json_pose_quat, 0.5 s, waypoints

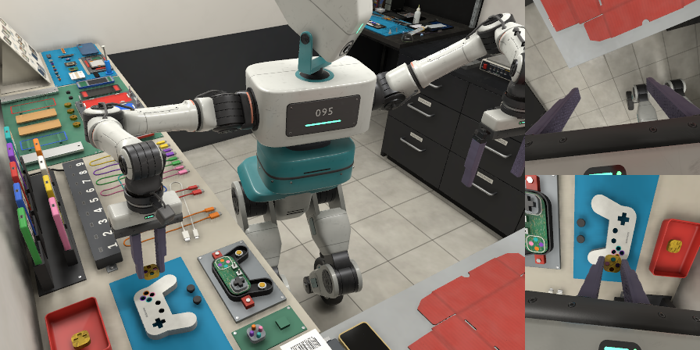R 413 -485 90, 2 -9 -100, 22 -97 9, 31. L 429 313 175, 0 0 -100, 0 -100 0, 128. Base. Camera 1082 -444 766, -78 23 -57, 28 96 0
{"right": {"position": [0.413, -0.485, 0.090], "rotation": [0.044, 0.993, 0.110, 0.003], "gripper": 0.031}, "left": {"position": [0.429, 0.313, 0.175], "rotation": [0.000, 1.000, 0.000, 0.000], "gripper": 0.128}, "base": [0.000, 0.000, 0.000]}

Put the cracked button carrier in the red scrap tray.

{"right": {"position": [0.441, -0.631, 0.079], "rotation": [0.097, 0.989, 0.113, 0.011], "gripper": 0.026}}
